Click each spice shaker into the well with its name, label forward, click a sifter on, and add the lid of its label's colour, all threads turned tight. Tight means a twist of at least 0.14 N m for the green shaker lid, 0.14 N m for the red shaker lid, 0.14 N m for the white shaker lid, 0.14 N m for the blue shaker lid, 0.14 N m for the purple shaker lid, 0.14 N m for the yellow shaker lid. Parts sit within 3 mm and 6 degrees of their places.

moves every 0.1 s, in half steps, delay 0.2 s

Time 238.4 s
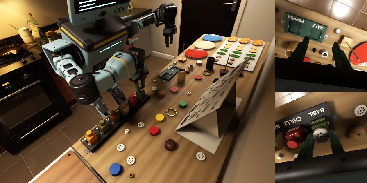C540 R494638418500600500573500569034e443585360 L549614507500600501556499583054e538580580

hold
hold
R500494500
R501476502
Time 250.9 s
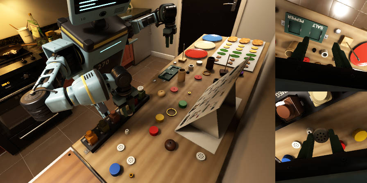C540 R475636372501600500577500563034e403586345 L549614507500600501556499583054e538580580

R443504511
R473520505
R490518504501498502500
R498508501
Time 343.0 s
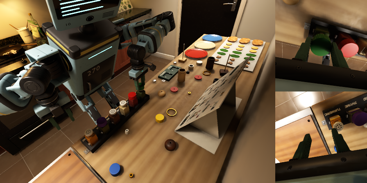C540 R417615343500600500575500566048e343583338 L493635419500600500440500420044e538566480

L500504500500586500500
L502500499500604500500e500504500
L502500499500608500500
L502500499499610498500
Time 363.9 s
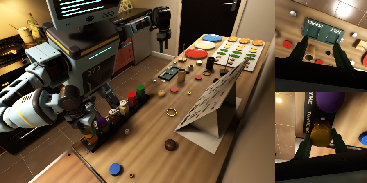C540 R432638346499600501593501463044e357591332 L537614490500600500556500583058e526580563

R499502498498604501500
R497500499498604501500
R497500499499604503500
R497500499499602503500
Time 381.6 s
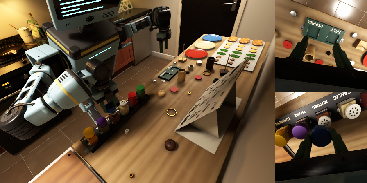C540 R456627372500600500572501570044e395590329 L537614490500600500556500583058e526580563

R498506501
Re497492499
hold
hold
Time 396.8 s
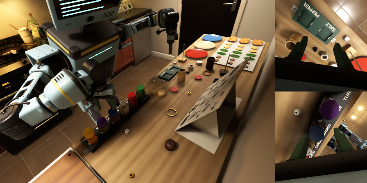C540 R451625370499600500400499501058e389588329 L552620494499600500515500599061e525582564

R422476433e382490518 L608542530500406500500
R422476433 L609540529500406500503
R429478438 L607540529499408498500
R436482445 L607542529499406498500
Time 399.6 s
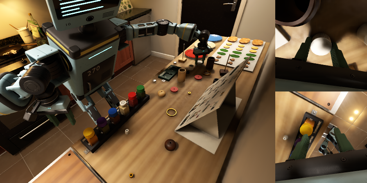C540 R417614342500600500400500501058e344583338 L610660512499600500401499487044e540591539

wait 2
L499480498
L493458497
L477436489500496500500
L456426478500494500500
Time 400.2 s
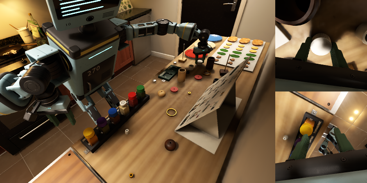C540 R417614342500600500400500501058e344583338 L610657512499600500401499487044e540590540

L432436462500492500500
L413454450500488500500
L401472446500486500500
L396482442498486501500
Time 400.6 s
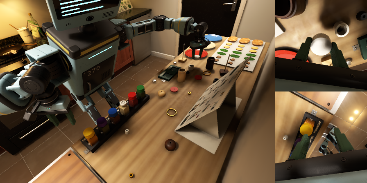C540 R417614342500600500400500501058e344583338 L599644505501600500402501481044e536585548

L394486438499488503500
L394490438499488503500e495490510
L396490437499486503500
L399488435499486503500
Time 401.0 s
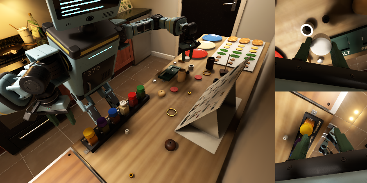C540 R417614342500600500400500501058e344583338 L576639493501600501404501472044e532585556

L399490431499486503500
L400490428499486503500
L401488427498486501500
L406488426498486501500e529486445
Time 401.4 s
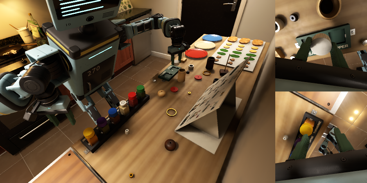C540 R417614342500600500400500501058e344583338 L554637479501600501408501462044e533583554

L407488425499486503500e532482434
L409488424501486502500e533482416
L410490422501486502500e532484407
L410490419498486501500e526482393
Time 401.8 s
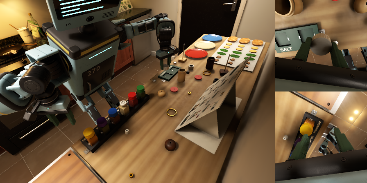C540 R417614342500600500400500501058e344583338 L534634463501600500412501452044e539580542

L415488418498486501500
L417486415498486501500
L419488414500486500500
L420488411500486500500e490480372
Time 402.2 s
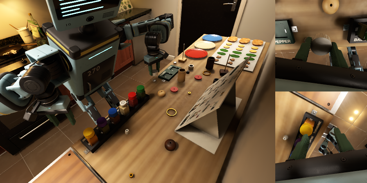C540 R417614342500600500400500501058e344583338 L514631445501600500417501443044e545576519

L421486410498486501500e479478377
L423486409498486501500e470482382
L426488409498488501500e462488387
L428488406498488501500e451488389
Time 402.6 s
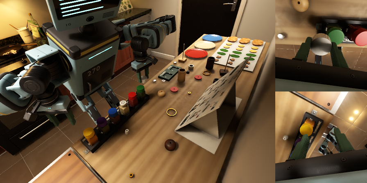C540 R417614342500600500400500501058e344583338 L497628425501600500424501435044e543572490

L428490406500486500500e443486394
L431492406500486500500
L435502413498488501500
L445514426498490501500
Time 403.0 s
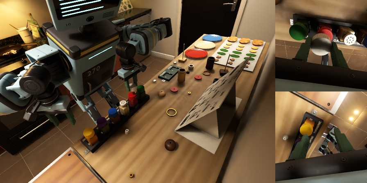C540 R417614342500600500400500501058e344583338 L480626405501600501431501428044e532569466

L464526449497494499500
L482530474
L495520491
hold
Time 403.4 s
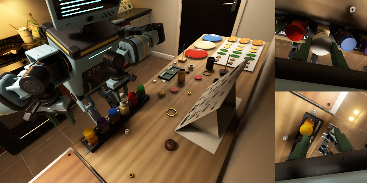C540 R417614342500600500400500501058e344583338 L470630391501600500436501423044e520571450

hold
hold
L499512503501498502508
L498524504
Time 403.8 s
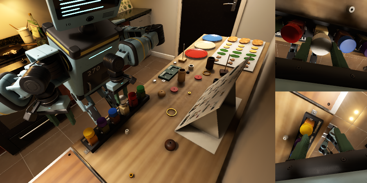C540 R417614342500600500400500501058e344583338 L470631390501600500436500423044e519572449

L498526504
L499524503
L500522500
L500520500500508500500
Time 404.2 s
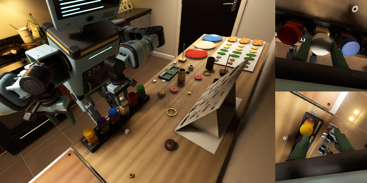C540 R417614342500600500400500501058e344583338 L469636391500600500436500423044e519574449

L500512500500546500500
L500504500500588500500
L501504502502608499500
L501504502501610497500
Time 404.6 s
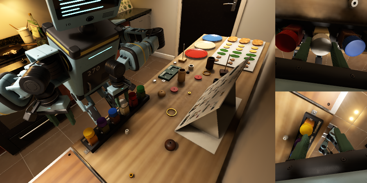C540 R417614342500600500400500501058e344583338 L469639391500600500420500440044e520577449

L501502502499610498500
L503502501500610500500
L503502501502612499500
L503502501501612497500
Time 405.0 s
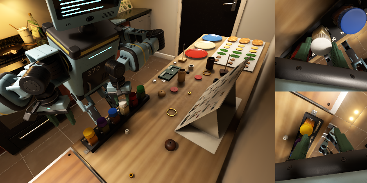C540 R417614342500600500400500501058e344583338 L469639391500600500401500517044e520579449

L503502501499612498500
L503502501499612498500
L503502501499610498500e500498500
L503502501499610498500
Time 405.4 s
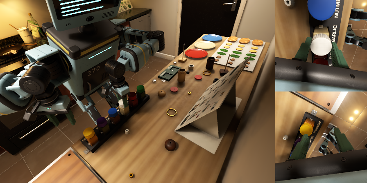C540 R417614342500600500400500501058e344583338 L469639391499600500447499585044e520580449

L503500501499610498500
L504500500499610498500
L504500500499610498500
L504500500499610498500
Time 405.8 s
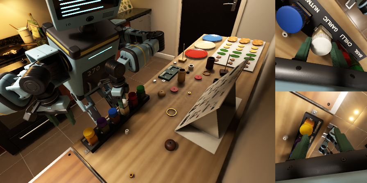C540 R417614342500600500400500501058e344583338 L469639391499600501526500596044e520581449

L502500499499610498500
L500500500499610498500
L500500500501610497500
L500500500501608497500
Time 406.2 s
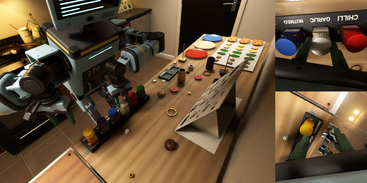C540 R417614342500600500400500501058e344583338 L469639391500600500589500546044e520582449

L502500499500608500500
L502500499500602500500
L502500499499564498500
L500498500499524498500
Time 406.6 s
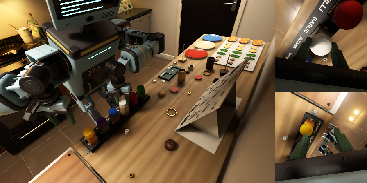C540 R417614342500600500400500501058e344583338 L469639391499600500594501466044e520583449

hold
hold
hold
hold
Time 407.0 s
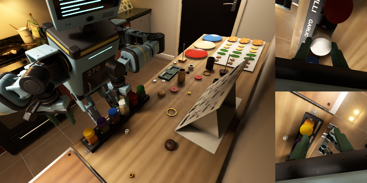C540 R417614342500600500400500501058e344583338 L469639391499600500586501449044e520583449

L500500500502500499510
L500500500502500499509
hold
hold
L500500500500496500500
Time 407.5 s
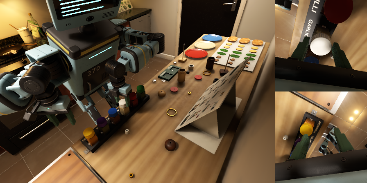C540 R417614342500600500400500501058e344583338 L469639391500600501586501449053e520583449

L500500500500464500500
L500500500500424500500e501492502
L500500500500402500500
L500500500500396500500
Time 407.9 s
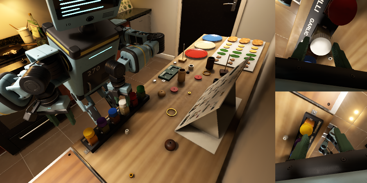C540 R417614342500600500400500501058e344583338 L469639391500600501594500466053e520583449

L500500500500396500500
L500500500498396501500
L500500500498396501500
L500500500500396500500
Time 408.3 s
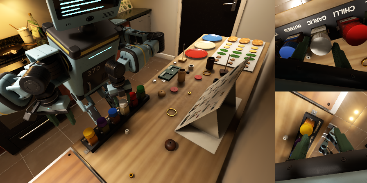C540 R417614342500600500400500501058e344583338 L469639391500600501591500542053e520582449

L500500500500396500500
L500500500500396500500e501490502
L500500500501396502500
L500500500501396502500
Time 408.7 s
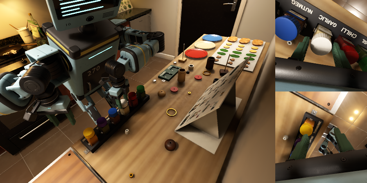C540 R417614342500600500400500501058e344583338 L469639391500600500534500594053e520582449

L500500500500396500500
L500500500500396500500
L500500500498396501500
L500500500500396500500
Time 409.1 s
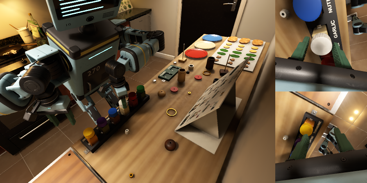C540 R417614342500600500400500501058e344583338 L469639391500600501457499590053e520580449

L500500500500398500500
L500500500500396500500e501490502
L500500500500394500500
L500500500500396500500
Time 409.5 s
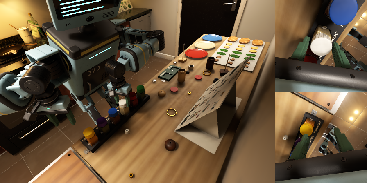C540 R417614342500600500400500501058e344583338 L469639391500600500406500533053e520580449

L500500500500398500500
L500500500500396500500
L500500500500396500500
L500500500500396500500
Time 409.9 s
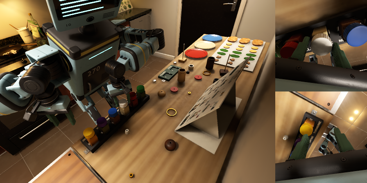C540 R417614342500600500400500501058e344584338 L469639391500600501410500457053e520578449

L500500500500396500500e498486501
L500500500500396500500
L500500500498394501500
L500500500498400501500
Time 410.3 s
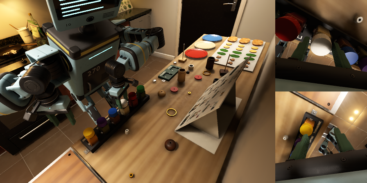C540 R417614342500600500400500501058e344583338 L469639391500600501467501405053e519576449

L500500500500432500500
L500500500
L500500500501496502500
L500500500501500502487
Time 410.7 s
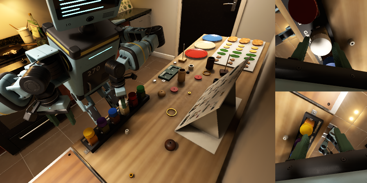C540 R417614342500600500400500501058e344583338 L469639391500600500527500404053e519574449

L500500500500500500500
hold
hold
L500500500500504500500
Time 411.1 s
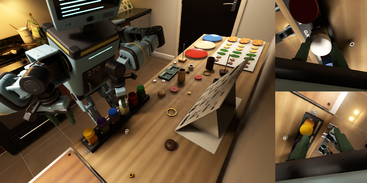C540 R417614342500600500400500501058e344583338 L469639391500600500527500404044e519575449

L500500500500536500500
L500500500500578500500
L500500500500600500500
L500500500499606498500
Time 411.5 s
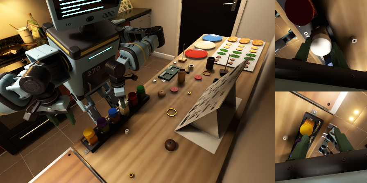C540 R417614342500600500400500501058e344583338 L469639391500600500508500400044e519575449

L500500500499608498500
L500498500500606500500
L503498501500608500500
L503500501499608498500
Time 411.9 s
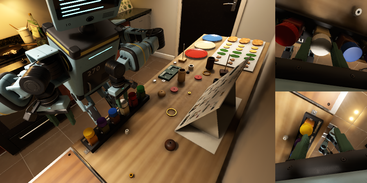C540 R417614342500600500400500501058e344583338 L469639391500600500434500425044e520577449

L500500500499608498500
L500500500501608497500e495496496
L500498500501606497500
L502498499499608498500
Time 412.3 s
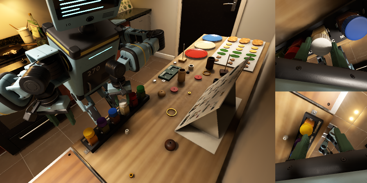C540 R417614342500600500400500501058e344583338 L469639391499600500400499496044e520579449

L503500501500608500500
L503500501500606500500
L502500499499608498500
L500498500499608498500
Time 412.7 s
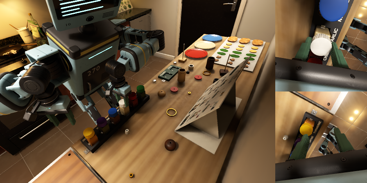C540 R417614342500600500400500501058e344583338 L469639391499600501428499569044e520580449

L500498500499606498500
L502500499499606498500
L502500499499608498500
L502500499499606498500
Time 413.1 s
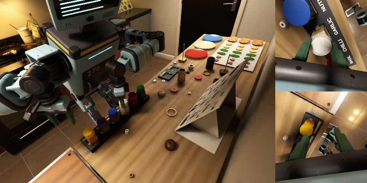C540 R417614342500600500400500501058e344583338 L469639391500600500501500600044e520581449

L500498500499608498500
L500498500499608498500
L500498500502606499500
L500500500502608499500
